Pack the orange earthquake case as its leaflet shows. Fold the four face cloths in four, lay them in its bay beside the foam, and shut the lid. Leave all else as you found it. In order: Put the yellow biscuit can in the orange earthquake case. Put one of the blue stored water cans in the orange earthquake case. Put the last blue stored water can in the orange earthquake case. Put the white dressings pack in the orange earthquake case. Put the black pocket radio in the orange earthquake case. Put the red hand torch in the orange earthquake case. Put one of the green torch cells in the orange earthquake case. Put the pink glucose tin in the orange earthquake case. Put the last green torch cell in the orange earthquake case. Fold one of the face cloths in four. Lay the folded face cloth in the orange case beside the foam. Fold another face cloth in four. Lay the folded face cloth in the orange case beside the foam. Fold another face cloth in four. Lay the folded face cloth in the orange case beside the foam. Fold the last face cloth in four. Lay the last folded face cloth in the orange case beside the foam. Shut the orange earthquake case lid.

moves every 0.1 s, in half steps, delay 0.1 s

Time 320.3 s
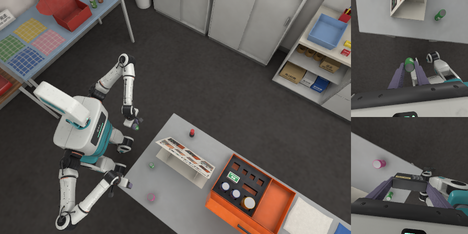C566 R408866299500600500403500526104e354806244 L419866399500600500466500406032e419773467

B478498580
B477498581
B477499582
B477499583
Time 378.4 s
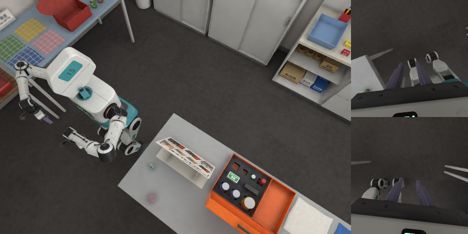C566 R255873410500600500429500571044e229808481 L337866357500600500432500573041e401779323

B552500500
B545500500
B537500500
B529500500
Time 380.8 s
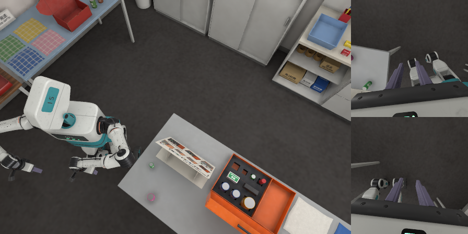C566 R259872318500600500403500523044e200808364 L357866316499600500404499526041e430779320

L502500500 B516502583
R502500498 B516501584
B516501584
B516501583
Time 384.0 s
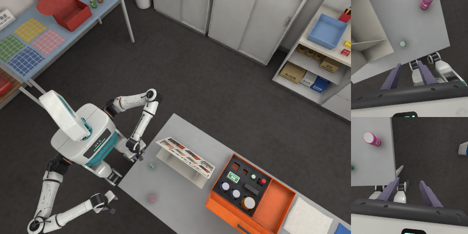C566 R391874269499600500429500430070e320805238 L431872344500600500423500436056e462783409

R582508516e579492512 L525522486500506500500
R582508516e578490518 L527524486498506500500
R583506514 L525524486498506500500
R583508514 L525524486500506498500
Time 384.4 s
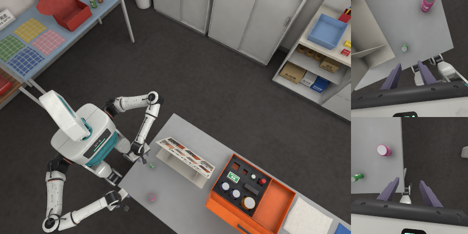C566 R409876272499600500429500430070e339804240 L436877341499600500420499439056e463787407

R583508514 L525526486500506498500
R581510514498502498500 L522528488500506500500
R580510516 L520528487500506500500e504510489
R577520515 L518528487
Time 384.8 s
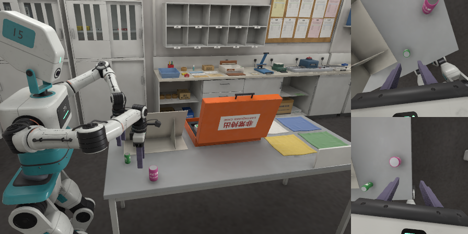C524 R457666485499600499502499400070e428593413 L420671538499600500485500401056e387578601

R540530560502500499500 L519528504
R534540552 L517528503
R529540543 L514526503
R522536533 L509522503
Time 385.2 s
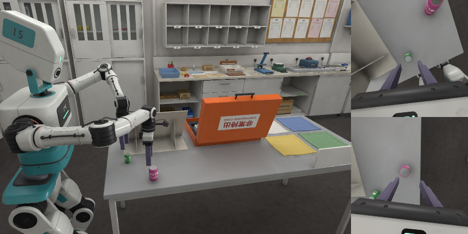C524 R465673497499600500501500400070e432597429 L425677539499600500484500401056e390581600

R517528525 L507516503
R509516513
L502502499
hold
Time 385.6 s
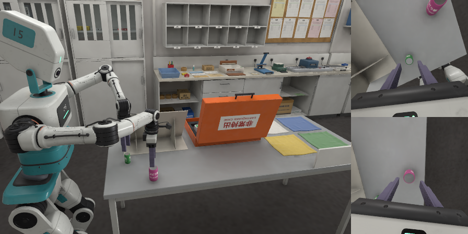C524 R468678502500600500501500400070e432601436 L426680539500600500484500401056e391584599

L500500500
R500502500 L501502502
R500512500 L501512502
R500524500 L500522500
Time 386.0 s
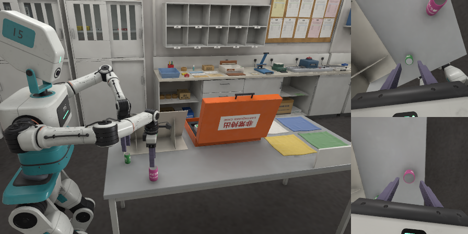C524 R467678502500600500501500400070e432601436 L426680539500600500484500401056e391584599

R501538502 L500534500
R501548502 L498542501
R501552502 L500546500e510516493
R503550501 L501546502
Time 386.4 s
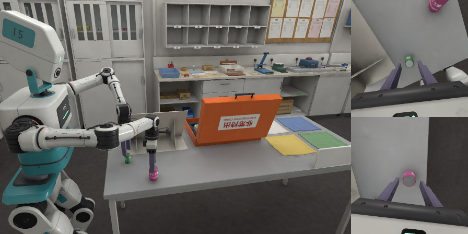C524 R468687502500600500502500400070e432605437 L426688539500600500484500401056e393587599

R502540499 L501536502
R501526502 L500524500
R500514500 L500512500
hold
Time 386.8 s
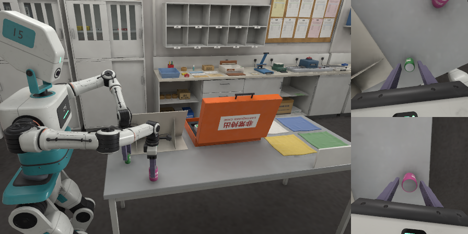C524 R468695502500600500501500400070e432609438 L426695539500600500484500401056e395591597

R500500500
hold
R500498500500500500460 L500498500500500500460
R500500500500500500460 L500498500500500500460
R500500500500500500460 L500500500500500500460
hold
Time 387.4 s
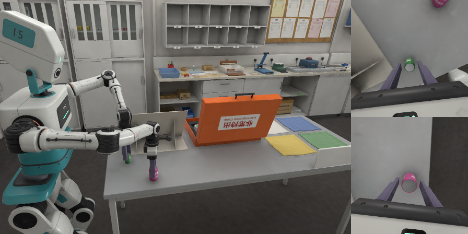C524 R468695502500600500501500400070e432610438 L426695540500600500484500401056e395591597

R500500500500500500460 L500500500500500500460
R500500500500500500460 L500500500500500500467
R500500500500500500490
R500500500500500500490
R500500500500500500490
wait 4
R500480500 L499488498
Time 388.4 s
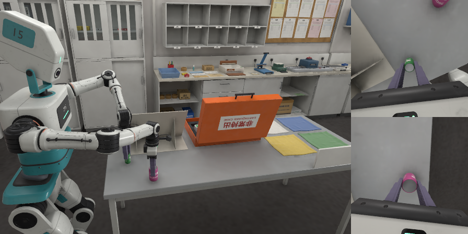C524 R468695502500600500501500400046e432610438 L426696540500600500484500401032e395591597

R499458498 L499476498
R496438493 L499462498
R490432488 L497454499
R480436477 L494452499
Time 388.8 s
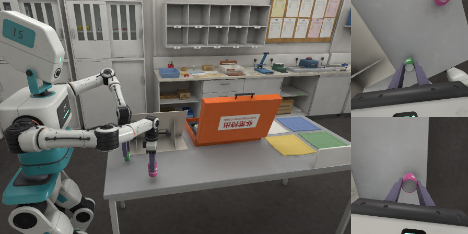C524 R467685501500600500501500400046e432606436 L426690539500600500484500401032e394589598

R467448464e496462447 L492454496
R456462452e493466435 L489456498
R451470444 L484456498500498500500
R447472441 L479460497500496500500e482472509
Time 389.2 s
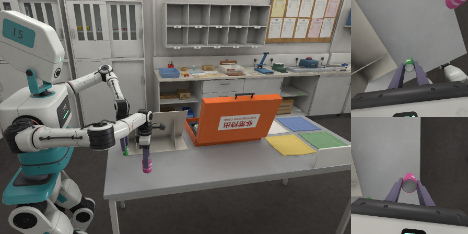C524 R459675493501600500501500400046e431597425 L424680539500600500484500401032e391584600

R447472441 L474462498500496500500e483472507
R447474441 L470464498500496500500e481476508
R447474441 L467464498
R446472440 L466466499501496502500
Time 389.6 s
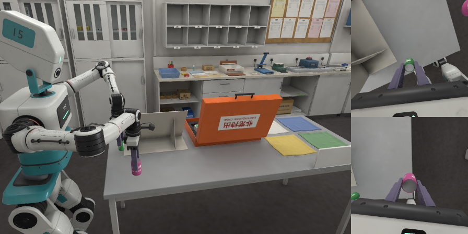C524 R448669480501600500502500400046e427593410 L418671539501600500487500401032e387578602

R446472440 L465466497
R447472441 L465466497500496500500
R448474443 L467466498500496500500
R450476446 L470468498500496500500
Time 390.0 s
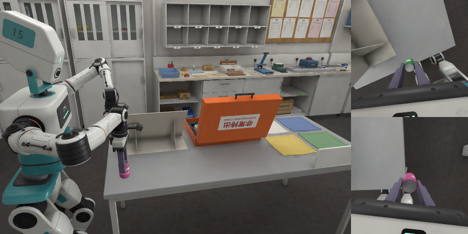C524 R436662467501600500502500400046e420591395 L410664538501600500490500400032e382574604

R456478452e465490454 L472472497498496501500
R467482462 L477478498
R474486472 L483484499501498502500
R487492484 L493492500
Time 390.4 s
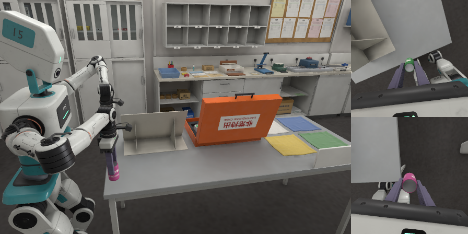C524 R427658458500600500501500400046e413590385 L404658538500600499493500400032e378571606

R497498495
L500498500
hold
hold
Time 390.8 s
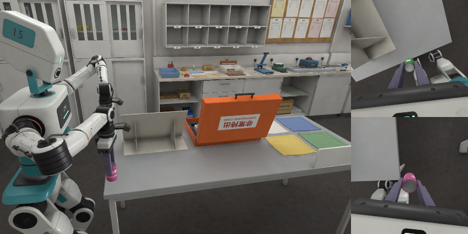C524 R426658457500600500501500400046e411590383 L404658538500600500493500400032e378571606

hold
B500500501
B498500506
B497500513
B495500520
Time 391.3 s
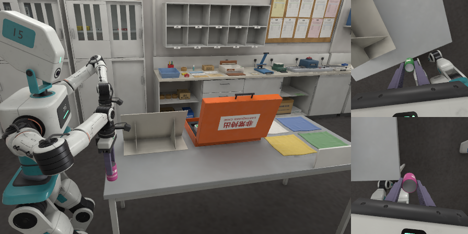C524 R426658458500600500503500400046e412590383 L403658538500600500494500400032e377571606

B493500526
B491500533
R498498501 B490500539
B489499545
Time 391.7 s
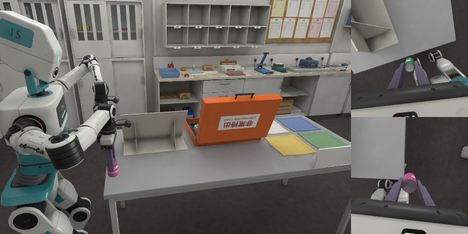C524 R425658465500600500511500401046e417590390 L395658544500600500503500400032e365571609

B488499550
L498500501 B486499556
R501500502 B485499561
B484499565
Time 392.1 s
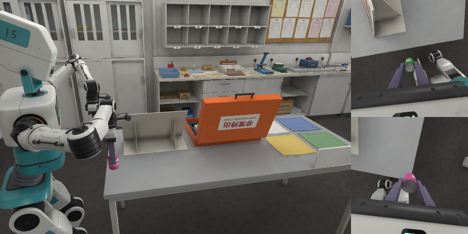C524 R423658479500600500527500404046e426590402 L380658552500600500519500402032e342571611

B483499569
B481499573
B481499576
B480499578
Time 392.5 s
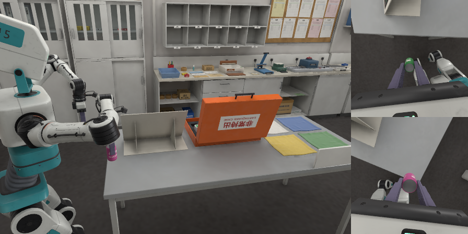C524 R416658497500600500547500412046e436590422 L359658559500600500540500408032e309571608

R500498500 B480498580
B479498582
R500498500502498499500 B479498583
B479499584
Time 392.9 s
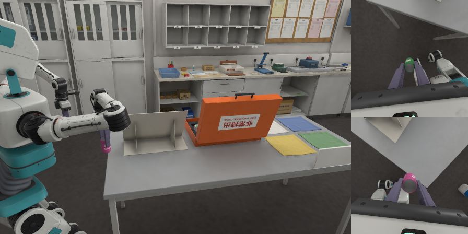C524 R403658515500600500568500426046e441590447 L333658561500600500561500421032e273571597

B480499584
B480498583
B480498581
B480499579
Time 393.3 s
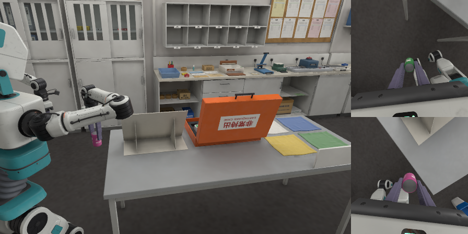C524 R386658530500600500585500447046e440590474 L306658556500600500579500439032e239571576

R499500498 B480499577
B481499574
B482499571
B483499567
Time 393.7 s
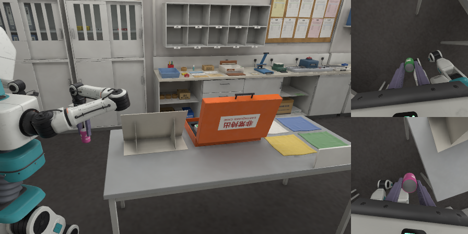C524 R367658539500600500595500468046e432590497 L283658546500600500591500459032e213571549

B484499563
B486499558
B487499553
B488499548
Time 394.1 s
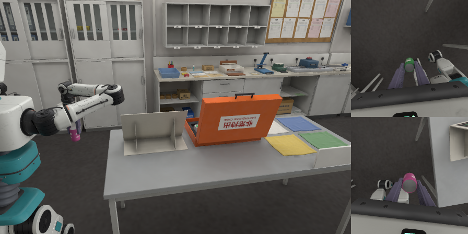C524 R351658543500600500599500486046e423590515 L268658534500600500597500477032e198571523

B490499542
R502498499 B491500536
L501498502 B493500529
B494500523
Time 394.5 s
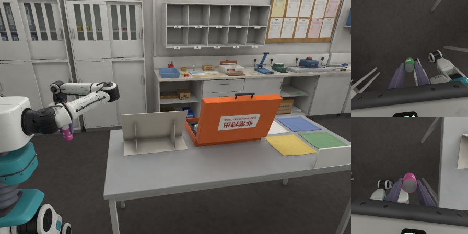C524 R341658544500600500600500498046e414590525 L259658525500600500599500489032e190571504

R501500502500502500500 B496500516
R503500501 L501500502 B498500509
L501500502
B504500501
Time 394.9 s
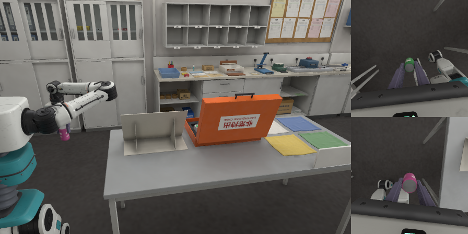C524 R337657544500600500600500502046e411590529 L256658522500600500600500493032e188571496

B510500500
B517500500
B524500500
B530500500
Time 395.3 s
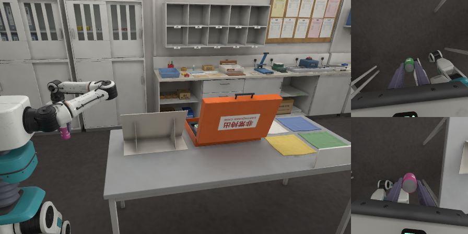C524 R336657549500600501600500501046e410590533 L255658527500600500600500493032e187571500

B536500500
B542500500
B547500500
B551500500
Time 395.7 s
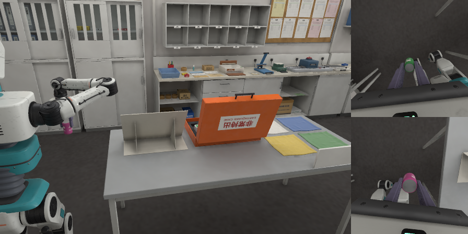C524 R333657566500600501600500501046e407590548 L252657543500600500600500493032e185571515

B556500500
B560500500
B563500500
B566500501
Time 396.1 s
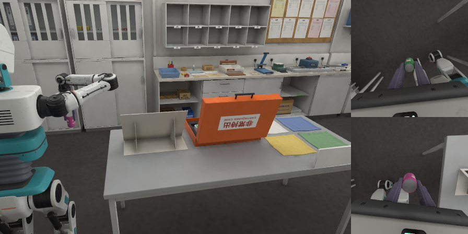C524 R329657590500600500600500501046e403590572 L247658568500600500600500493032e180571539

B569500501
B570500500
B571500500
B572500500
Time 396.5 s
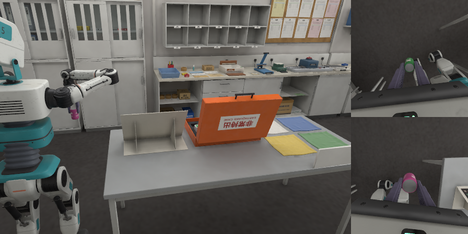C524 R323658620500600500600500502046e397590602 L242658598500600500600500493032e175571568

B572500500
B571500500
B570500500
B568500500
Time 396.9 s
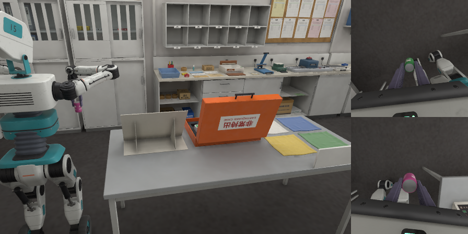C524 R317658652500600500600500502046e391590633 L236658629500600500600500493032e169571600

B566500500
B563500500
B559500500
B554500500
